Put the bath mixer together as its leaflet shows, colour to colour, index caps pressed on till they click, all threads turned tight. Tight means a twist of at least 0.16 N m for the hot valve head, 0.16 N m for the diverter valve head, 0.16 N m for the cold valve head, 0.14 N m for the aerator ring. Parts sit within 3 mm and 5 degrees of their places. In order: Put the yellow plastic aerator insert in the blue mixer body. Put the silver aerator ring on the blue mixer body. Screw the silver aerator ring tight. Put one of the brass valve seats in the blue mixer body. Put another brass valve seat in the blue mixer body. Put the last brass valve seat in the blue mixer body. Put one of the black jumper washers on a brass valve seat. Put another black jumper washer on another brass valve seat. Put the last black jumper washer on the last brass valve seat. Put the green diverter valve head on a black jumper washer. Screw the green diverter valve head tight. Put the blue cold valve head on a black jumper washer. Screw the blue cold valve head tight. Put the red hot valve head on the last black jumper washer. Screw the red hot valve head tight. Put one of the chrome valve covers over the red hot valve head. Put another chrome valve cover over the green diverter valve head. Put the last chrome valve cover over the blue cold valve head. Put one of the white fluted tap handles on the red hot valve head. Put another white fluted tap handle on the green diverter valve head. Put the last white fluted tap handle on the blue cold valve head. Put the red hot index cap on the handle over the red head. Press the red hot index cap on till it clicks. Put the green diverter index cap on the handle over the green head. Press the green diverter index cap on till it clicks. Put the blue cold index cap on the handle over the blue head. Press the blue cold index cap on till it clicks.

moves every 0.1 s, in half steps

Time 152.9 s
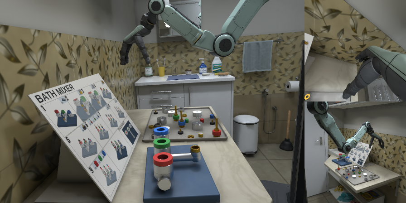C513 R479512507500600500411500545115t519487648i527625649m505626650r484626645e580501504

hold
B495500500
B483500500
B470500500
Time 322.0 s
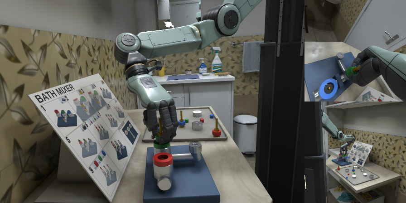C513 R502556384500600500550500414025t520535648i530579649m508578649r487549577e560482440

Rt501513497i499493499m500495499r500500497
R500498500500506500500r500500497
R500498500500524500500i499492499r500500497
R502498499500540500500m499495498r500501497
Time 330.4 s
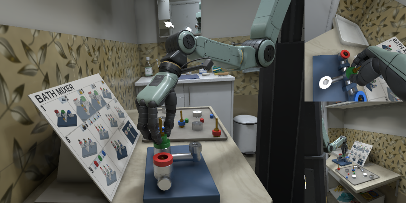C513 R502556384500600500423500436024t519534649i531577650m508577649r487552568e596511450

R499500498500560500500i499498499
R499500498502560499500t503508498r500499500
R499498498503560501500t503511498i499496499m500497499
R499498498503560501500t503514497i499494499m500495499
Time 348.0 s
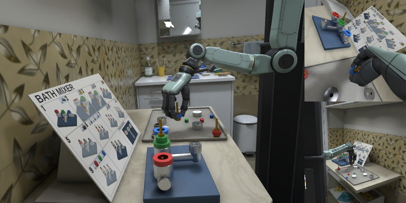C513 R521564453500600501418501442023t520534648i531576650m508577650r487552568e627521471

R468464420497462499500
R467466418498462501500
R467466416498464501500
R467470418499464498500
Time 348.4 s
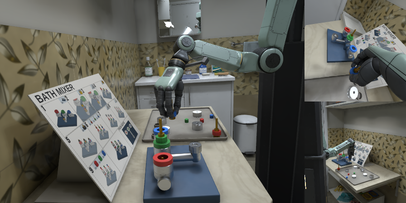C513 R514556435500600501438500421023t520534648i531576650m508577650r487552568e612518469

R467472418499464498500
R467474418498464501500
R469478422498462501500
R472484429497462499500
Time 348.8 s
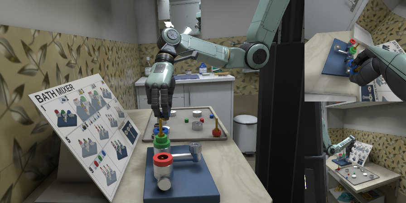C513 R507551417500600501463501407023t520534648i531576650m508577650r487552568e595513463

R478494442498464501500
R481504456498466501500
R489512474498472501500
R495514489498480501500
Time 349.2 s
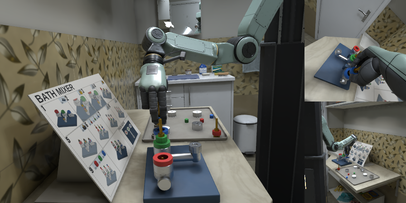C513 R502551407500600500489500401023t520534648i531576650m508577650r487552568e583506458

R501510497500490500500
Rt500510498i499495499m500496499
Rt500508498i499496499m500497499
hold
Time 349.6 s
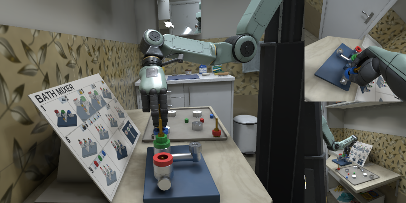C513 R503553407500600501493501400024t520534648i531577650m508577650r487552568e582506458

R498500501
hold
hold
hold
R502504499
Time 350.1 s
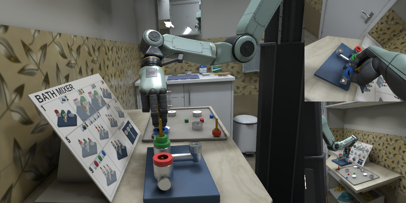C513 R502553407500600500493500400024t520534648i531577650m508577650r487552568e582506458

R502508499
R502510499
R500510500
R500508500
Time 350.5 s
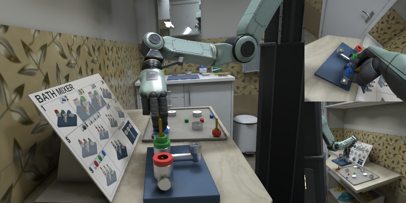C513 R503555406500600500493500400024t520534648i531577650m508578650r487552568e582506458

hold
hold
Rt500509498i500494498m500495498
R500498500500504500500t500513497i499493498m500494498
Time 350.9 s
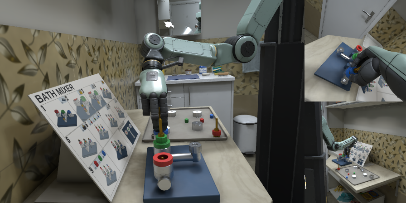C513 R503555406500600500493500400024t520534648i531576650m508577650r487552568e582506458

R502500499500532500500t501514497i499493498
R502502499500560500500m500493497
R503500501500570500500i499493498
R502498499499568503500
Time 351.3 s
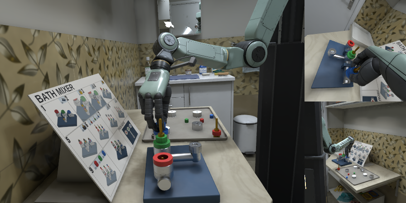C513 R503556406501600500451501413023t519535649i531576650m508577650r487552568e593511459

R500498500499566503500
R500498500500564500500
R500500500500562500500
R500500500501560502500
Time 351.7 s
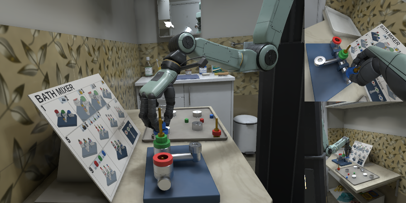C513 R503556406501600500416500446023t519535649i531576650m508577649r487552568e603515459

R500500500501560502500
R500500500500562500500
R500500500500560500500
R500500500503560501500
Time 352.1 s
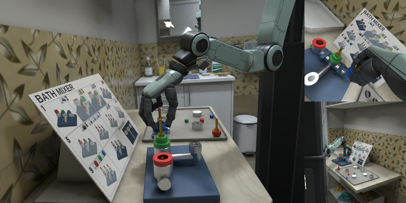C513 R503556406500600500401500490023t519535649i531576650m508577649r487552568e606516456

R500500500503562501500
R500500500502564499500
R500500500500566500500
R500500500500570500500
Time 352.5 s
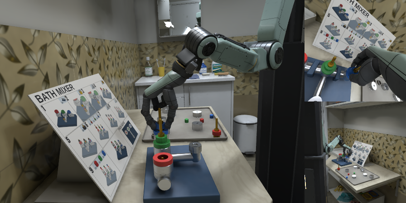C513 R503556406500600500408500539023t520535649i532576650m508577649r487552568e603513449

R500500500502574499500
R500500500502576499500
R500500500500578500500
R500500500500578500500
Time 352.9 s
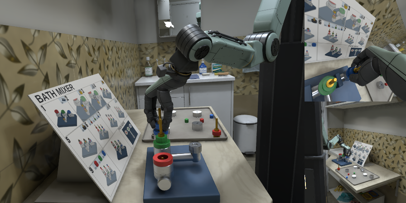C513 R503556406499600500446500584023t520535649i532576650m508577649r487552568e592506438

R500500500499562498500t501507498i499496499m500497499
R500500500499532498500t501500500i500500501m500499500
R500500500500492500500t500499500i500501500m500501500
R502500499500450500500
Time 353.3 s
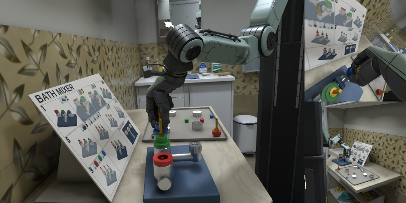C513 R502556406500600500456500590026t520533649i532577650m508578650r487552568e586501433

R502500499500424500500t500499500i500501499m500501500
R500500500500418500500i500501500m500501500
R500500500500422500500t500495500i500505500m500505500r500500501
R500500500498424501500i499506500m500506500r500498505
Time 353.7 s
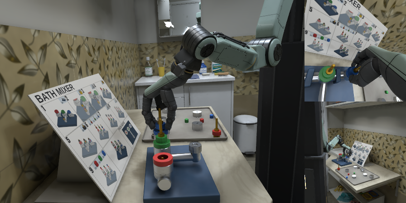C513 R503556406501600501417500555030t520531649i532580650m508581650r487552568e598510444

R501500502499428503500t500497500i499504500m500503500r500497508
R501498502499432503500r500497508
R500498500498432501500r500499506
R500498500498436501500
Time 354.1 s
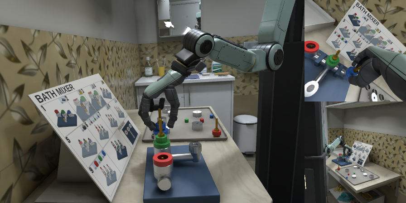C513 R503556406500600501400500498037t520528649i531584650m508584650r487548578e605515453

R498500501498438501500t500501500r500500502
R498500501498438501500
R501500502498440501500
R501500502497440499500
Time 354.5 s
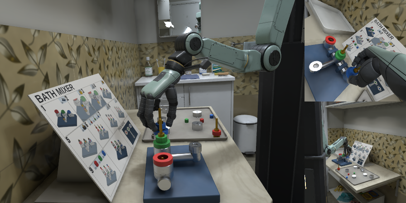C513 R503556406500600501412500452036t520529649i531584650m508584650r487548579e605516458

R498500501499440498500
R498500501500438500500
R498498501498436501500
R500500500499434498500
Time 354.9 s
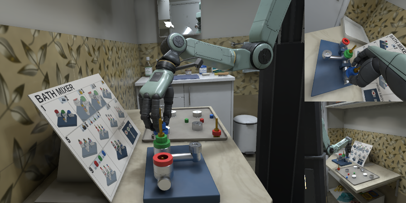C513 R503556406499600500445500417036t520529649i531584650m508584650r487548579e598514459

R500498500499432498500
R498498501499428498500
R498500501499426498500
R498500501499424498500
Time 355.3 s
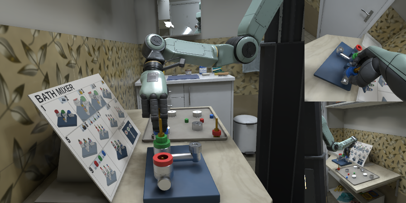C513 R503556406499600500490500400036t520529649i531584650m508584650r487548579e584507458

R498500501502424499500
R500498500502426499500t500503500i500496500m500497500
R500498500499432498500t500505500i500494500m500495500
R500498500499438498500t500505500i500494500
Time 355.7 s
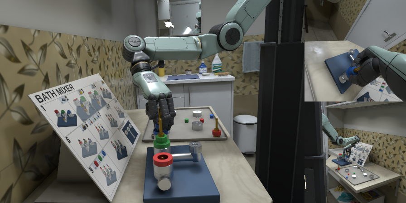C513 R502556407500600499550500413028t520532649i531579650m508580650r487548579e567494453

R499498498502444499500t500501500i500498500m499500500
R499498498502468499500t500505499i500497499m500498499r500500499
Rt500512497i499494498m500495498r500500497
Rt500513496i499493498m500494498r500500496
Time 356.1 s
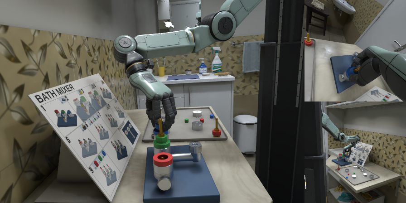C513 R502556406500600500567500425025t520534649i531577650m508578649r487548577e559485449

Rm500496499r500500496
R502498499500506500500t501512497m500495499r500500497
R502498499500528500500r500500497
R502498499500550500500r500501497
